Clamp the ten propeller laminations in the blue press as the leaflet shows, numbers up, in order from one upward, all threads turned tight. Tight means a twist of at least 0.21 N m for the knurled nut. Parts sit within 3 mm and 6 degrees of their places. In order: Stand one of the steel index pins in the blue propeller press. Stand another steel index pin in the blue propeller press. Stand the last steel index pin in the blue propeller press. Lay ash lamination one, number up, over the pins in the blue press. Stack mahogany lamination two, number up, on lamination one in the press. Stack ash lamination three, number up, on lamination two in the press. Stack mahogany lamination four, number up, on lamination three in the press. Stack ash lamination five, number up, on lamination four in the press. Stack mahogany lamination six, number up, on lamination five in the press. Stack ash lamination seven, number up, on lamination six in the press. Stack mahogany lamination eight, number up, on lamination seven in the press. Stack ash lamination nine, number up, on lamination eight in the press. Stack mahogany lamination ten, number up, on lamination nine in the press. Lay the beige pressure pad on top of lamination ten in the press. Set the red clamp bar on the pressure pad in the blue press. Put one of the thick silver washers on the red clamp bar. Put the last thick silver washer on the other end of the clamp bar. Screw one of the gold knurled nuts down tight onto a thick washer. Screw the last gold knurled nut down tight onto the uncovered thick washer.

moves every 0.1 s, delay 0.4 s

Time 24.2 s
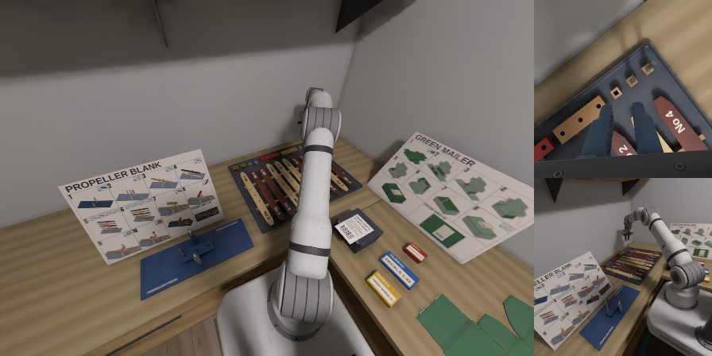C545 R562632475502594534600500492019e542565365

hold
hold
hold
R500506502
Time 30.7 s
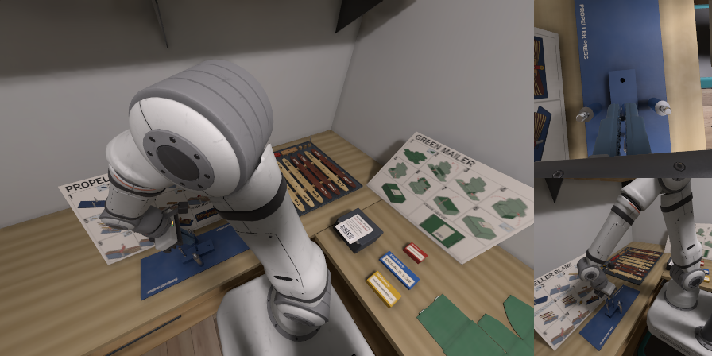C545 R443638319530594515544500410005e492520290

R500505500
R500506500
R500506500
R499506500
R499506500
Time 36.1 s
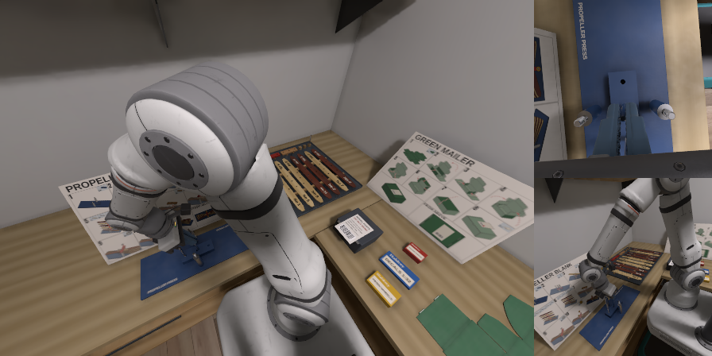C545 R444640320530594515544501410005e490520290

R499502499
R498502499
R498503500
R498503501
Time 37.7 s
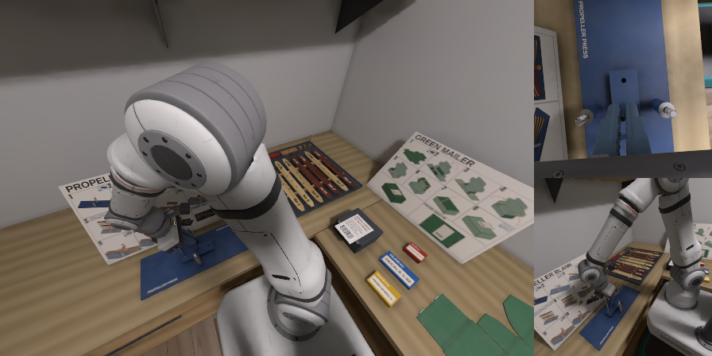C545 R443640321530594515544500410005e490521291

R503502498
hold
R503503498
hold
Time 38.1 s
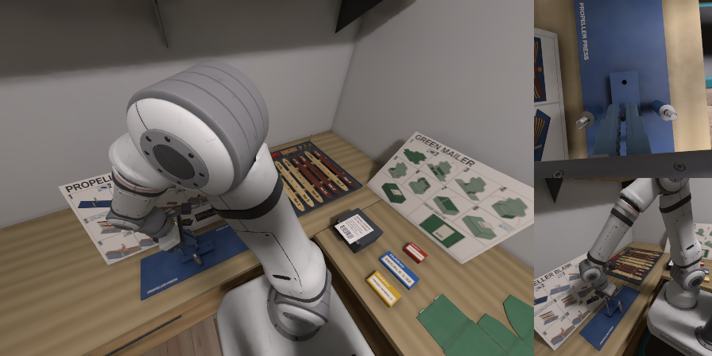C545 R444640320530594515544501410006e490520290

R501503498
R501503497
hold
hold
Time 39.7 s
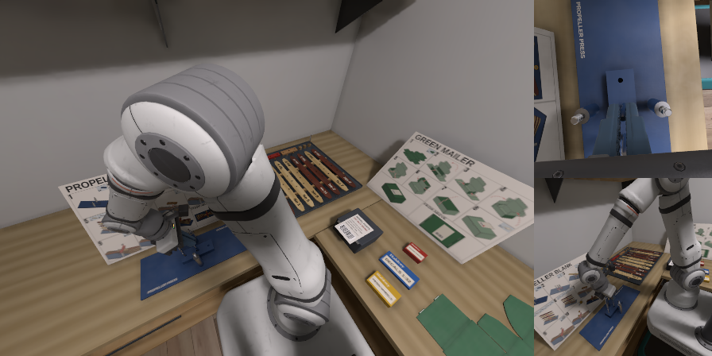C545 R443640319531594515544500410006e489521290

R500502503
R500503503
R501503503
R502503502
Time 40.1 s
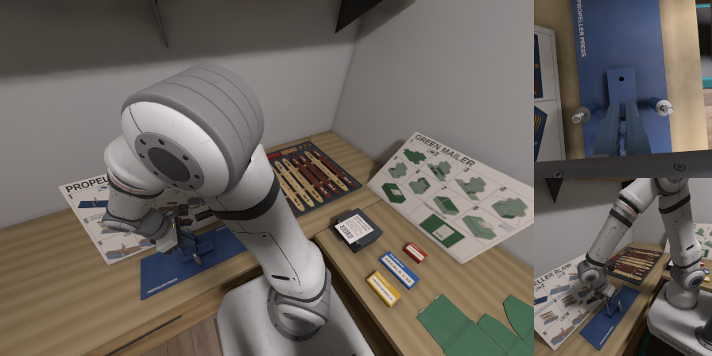C545 R443640320531594515544500410006e489521291

R502502502
R503503503
hold
R502502502
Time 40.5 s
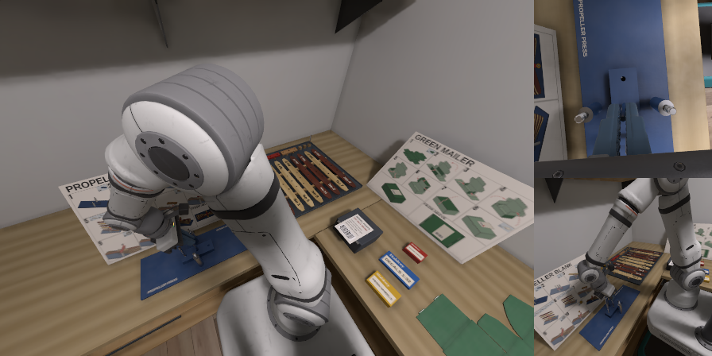C545 R443640320530594514544499410006e489521291

R503502501
R503503501
R503503500
R503503500
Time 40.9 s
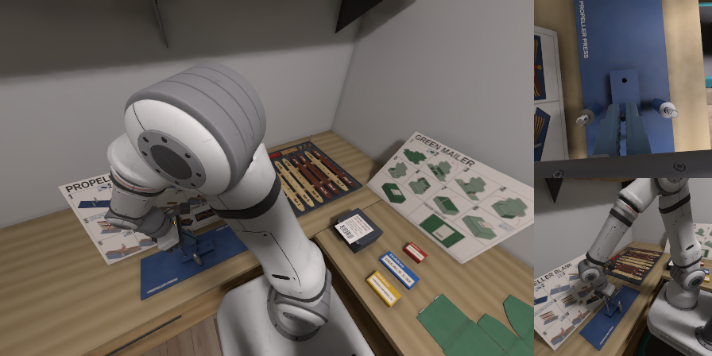C545 R443640321530594515544500410006e490521291

R503502499
R504503499
hold
R503502498
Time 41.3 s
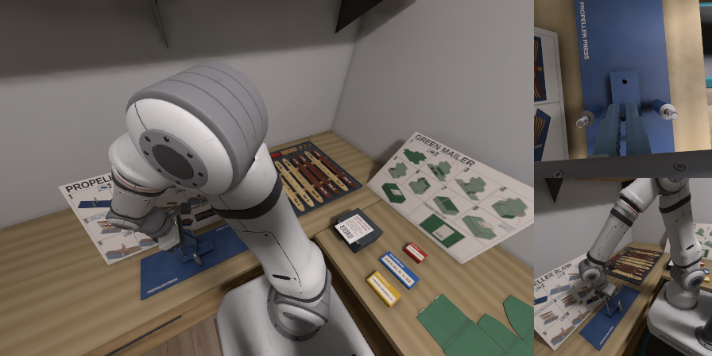C545 R444640321529594515544500410006e490520291

hold
R502503498
R501503498
R501503497
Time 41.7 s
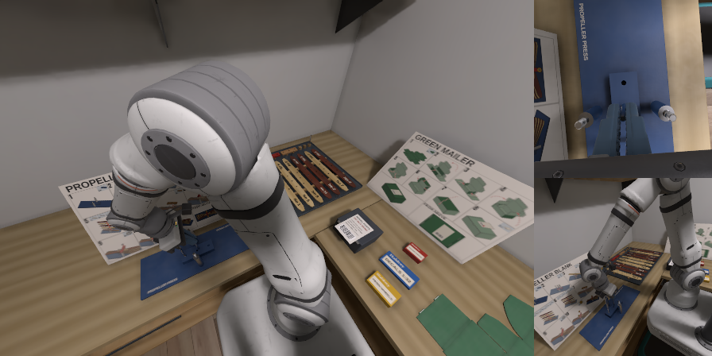C545 R444640320530594515544501410006e491520290

hold
R500503497
hold
hold
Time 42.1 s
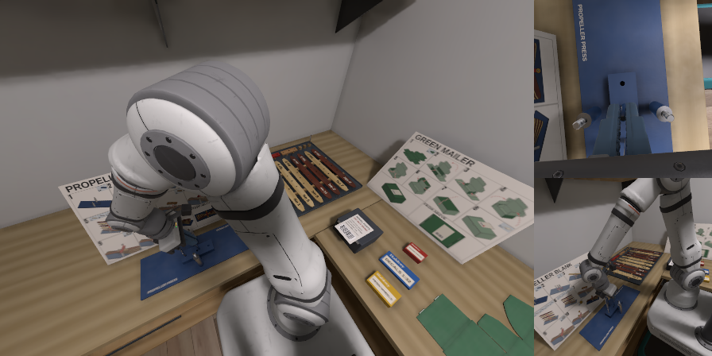C545 R444640320530594516544501410006e491520290

R499502499
R498503499
hold
R498503500
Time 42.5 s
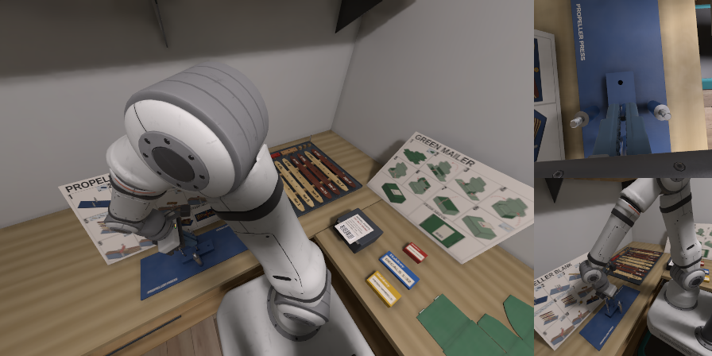C545 R444640319530594516544501410006e490520290

R497502501
hold
R498502502
R500503502
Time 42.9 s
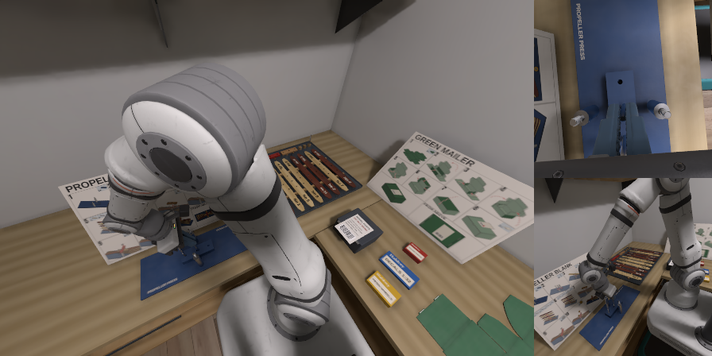C545 R444640319531594516544500410006e490521290

R500503503
R502502503
hold
R502503501501501500500
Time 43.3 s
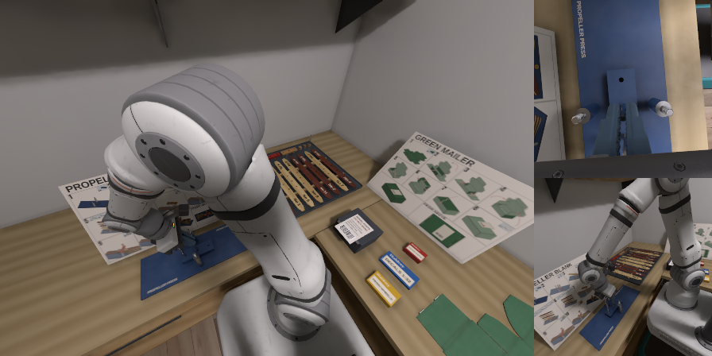C545 R443640320531594515544500410006e489521291

R502503500
hold
R502502500500498499500
R502502500500497499500
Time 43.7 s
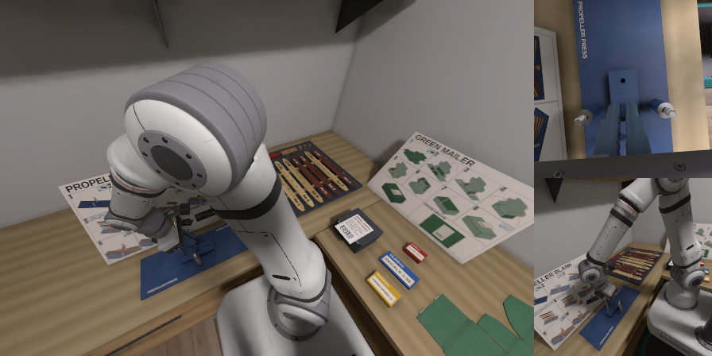C545 R443640320530594515544500410006e490521291

hold
R502503500500501499500
R502503500500504499500
hold
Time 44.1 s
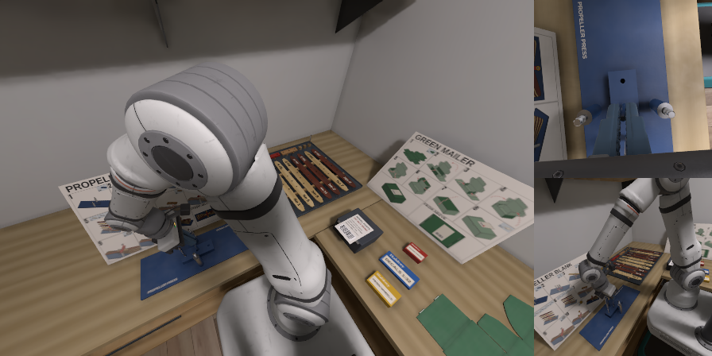C545 R444640320530594516546501411006e490520290

R501503499500499499500
R501502500500496499500
hold
R502503500499500500500
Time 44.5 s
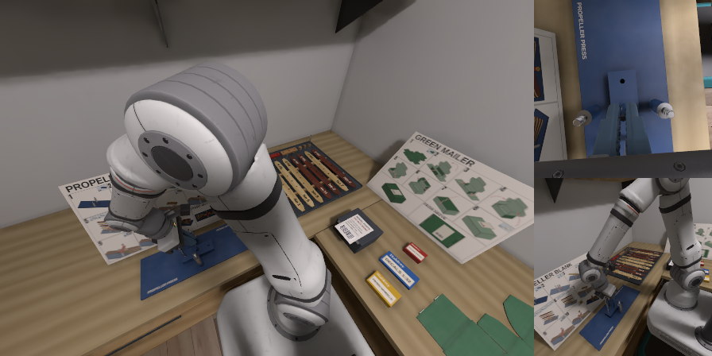C545 R444640320530594515543501410006e490521290

R501503500499503500500
hold
R500502500
R500503501500497500500
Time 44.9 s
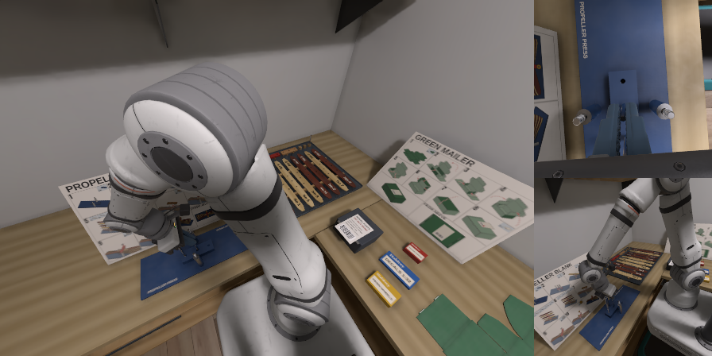C545 R444640320530594516545501411006e490521290

hold
R501502500500499500500
R501502500500503500500
R501503501
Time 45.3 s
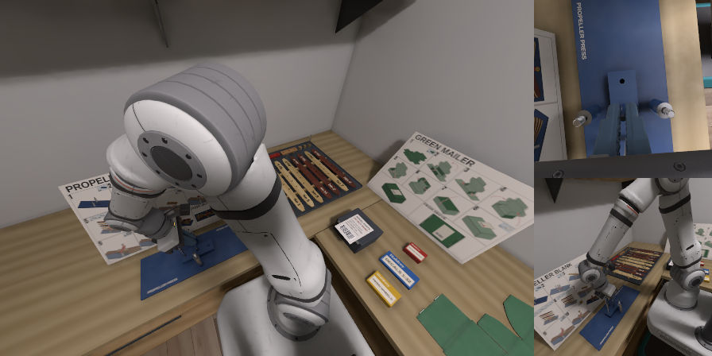C545 R443640320530594515544500410006e490521290

hold
R501502500500498499500
R502502500500496499500
R502503499500498500500
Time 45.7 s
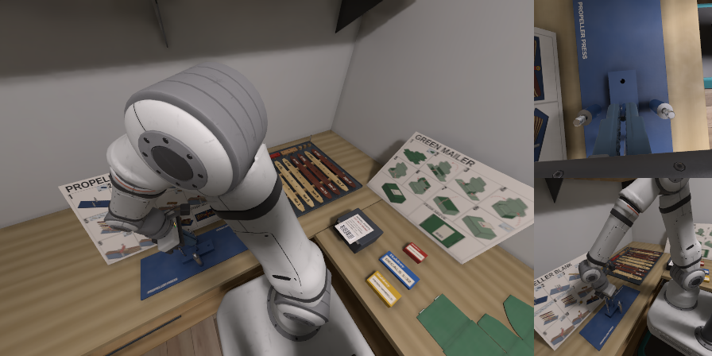C545 R444640320530594515543500410005e490521291

R502503499500502500500
R501502499500504499500
R501502498
R500503499499499499500
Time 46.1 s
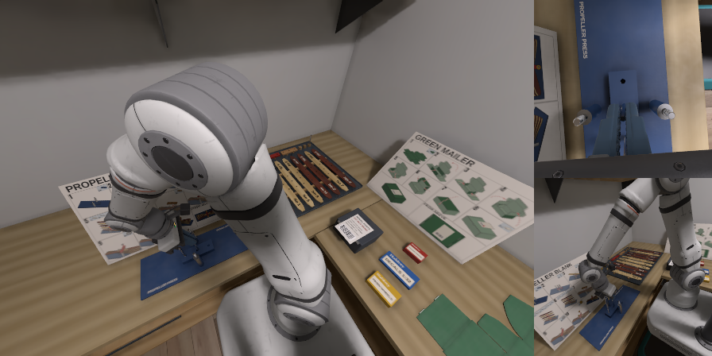C545 R444640320529594516546501411006e490520290

R500503499499496500500
R499503500
R499502500500501500500
R498502500500504500500
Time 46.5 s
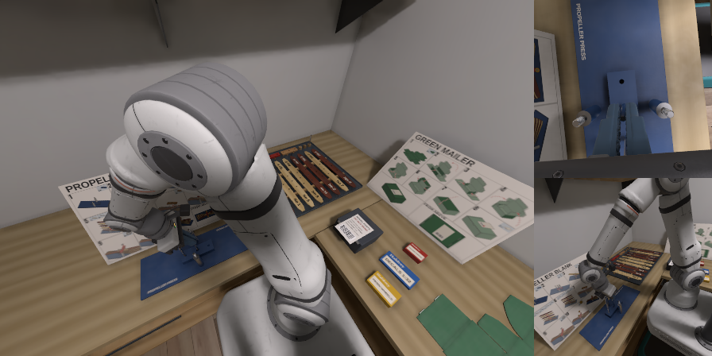C545 R444640320530594515543501410006e490521290

R498503501
R500502502499499501500
R501502503499496501500
hold
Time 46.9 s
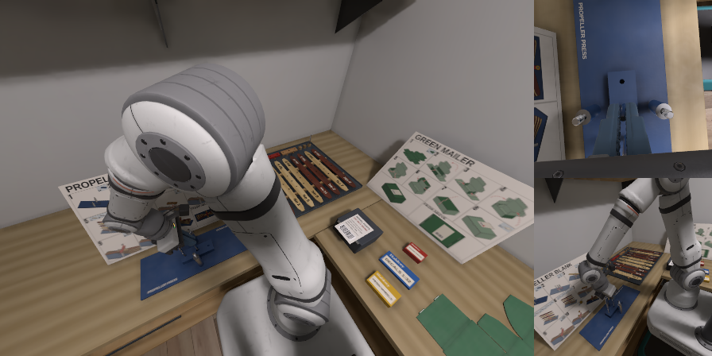C545 R443640320531594515544500410006e489521290

R501503502501500500500
R502503501501503500500
R503503500501503500500
R503502501501501500500
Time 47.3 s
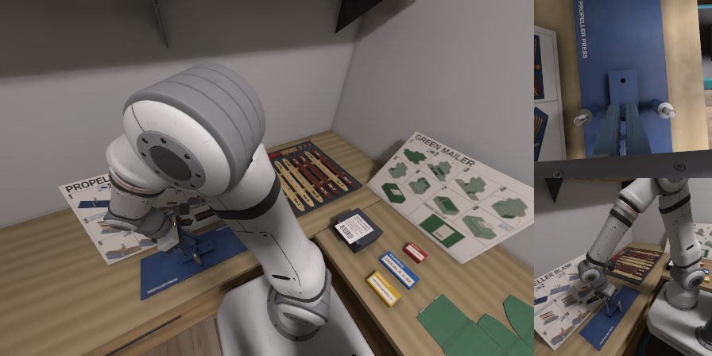C545 R443640320530594515546499411006e490521291

R503502501500497499500
R502503500500496499500
R502503498500499499500
R502503497500503499500
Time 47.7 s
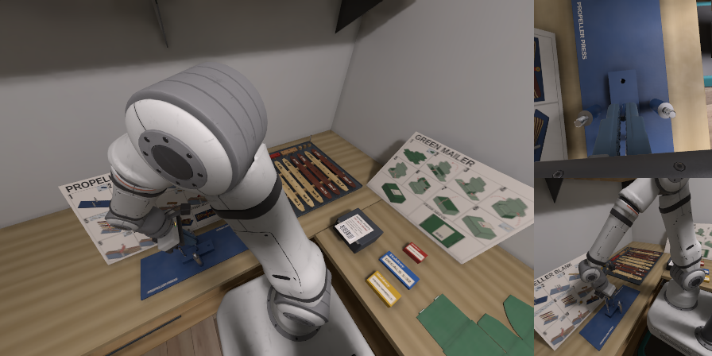C545 R444640320530594515543501410006e490521291

R501502498500504499500
R501502498499501500500
R500503498499498500500
R500503498499496500500
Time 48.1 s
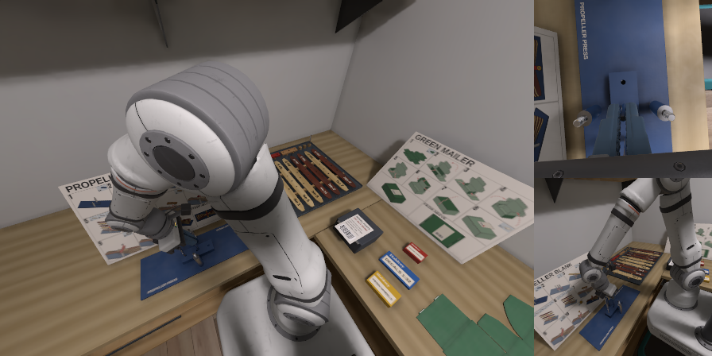C545 R444640320530594516544501410006e490520290

R499503499
R498503499499501500500
R498502500499504500500
R498502500
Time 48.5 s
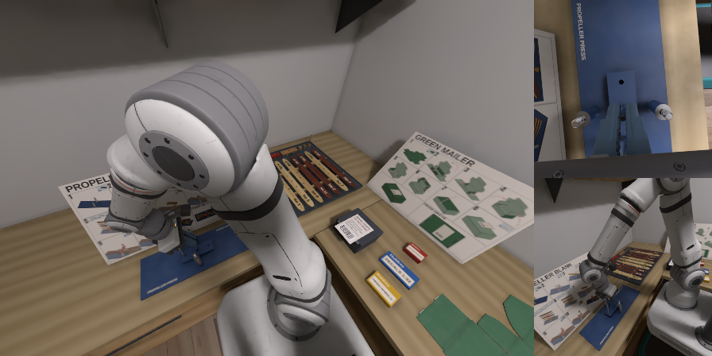C545 R444640319530594516546501411006e490520290

R498503501499499501500
R498503501500497501500
R499502502500497501500
R499502502500500501500
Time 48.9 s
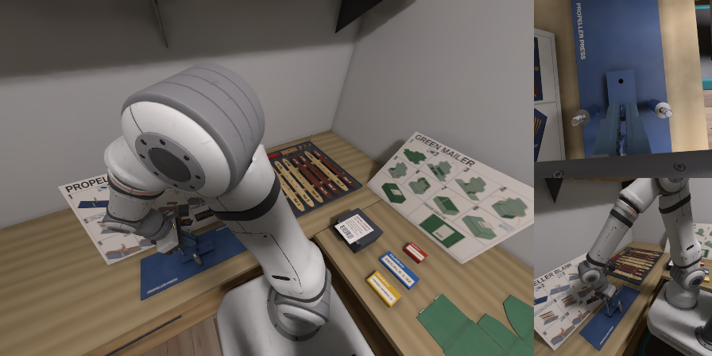C545 R443640319531594515543500410006e489521290

R499502502500503501500
R500503502
R500503502
R501502502500497500500
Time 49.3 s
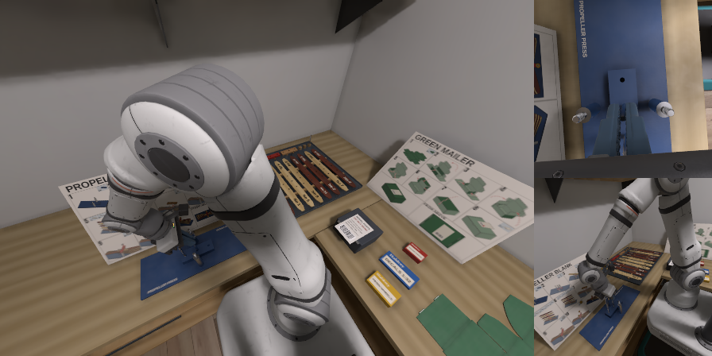C545 R443640320530594515545500411006e489521290

R502502503
R503503502501499500500
R503503501501502500500
R502503501501503500500
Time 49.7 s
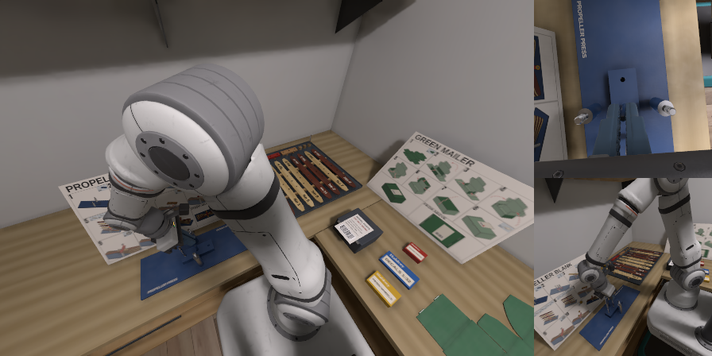C545 R443640320530594514544500410006e489521291

R503502501500501499500
R503502500500498499500
R503503500501496499500
R502503499500498500500
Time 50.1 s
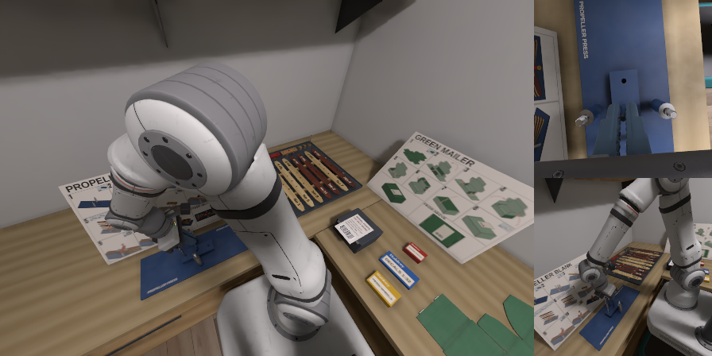C545 R443640320530594515543500410006e490521291

R502502499500502499500
R501502498499504499500
hold
R501502499
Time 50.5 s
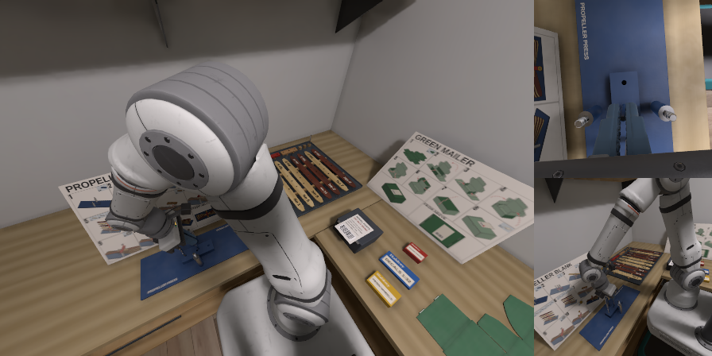C545 R444640320529594516546501411006e491520290

hold
hold
R500498500500499500500
R501496500500498500500
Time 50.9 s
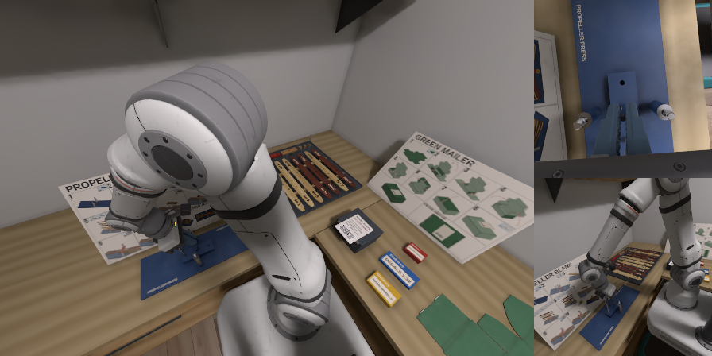C545 R444640320530594515543500410006e490521290

hold
hold
hold
R499500499
R498500499
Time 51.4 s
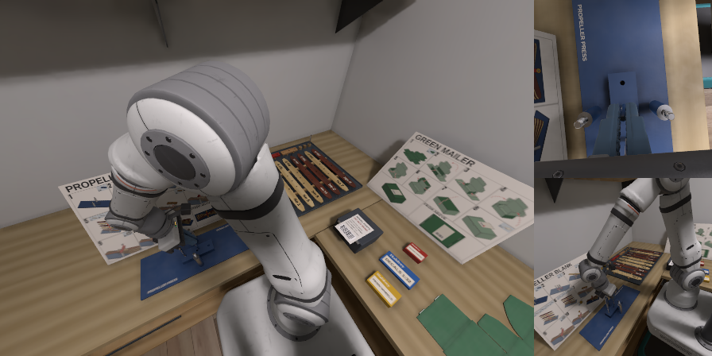C545 R444639320530594515544500410006e491520290

R497501498500499500500
R497503499
R497504499
R498505500
R499505500
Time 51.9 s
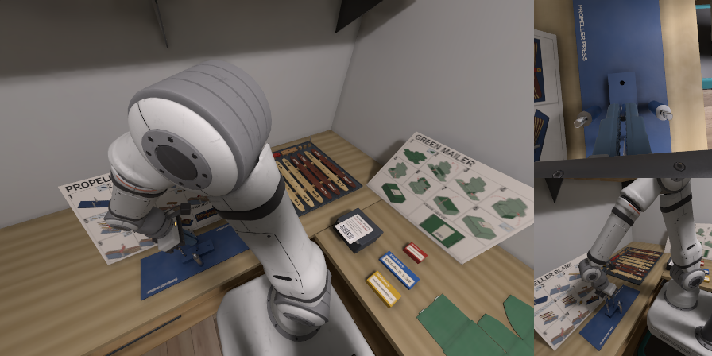C545 R444639320530594515545500410006e491520290

R500500500
hold
hold
hold
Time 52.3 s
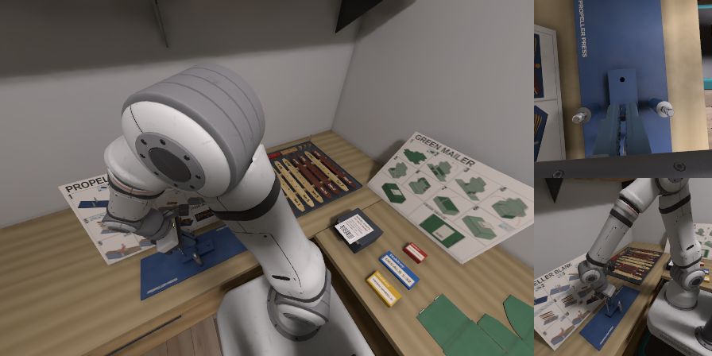C545 R443640320530594516545500411006e489521290

hold
hold
R500500500500500499500
R500501500
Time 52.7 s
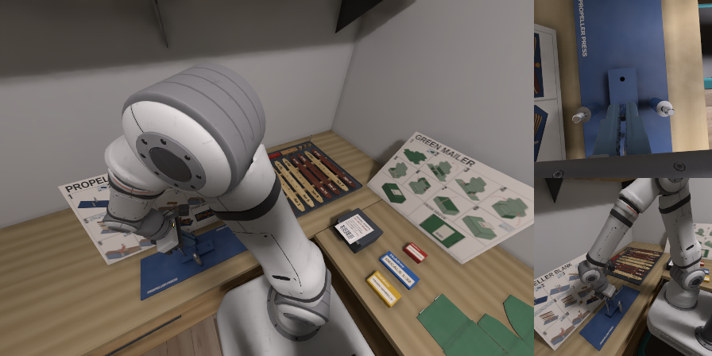C545 R443640319530594515545500411005e490521290

R500502500
R501503500
R501503500
R501503500
hold
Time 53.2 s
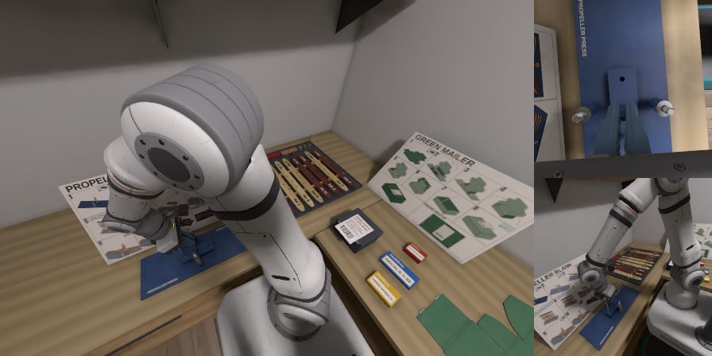C545 R443641319530594515545500411005e489521290

R501501500
R501502500
hold
R501503500
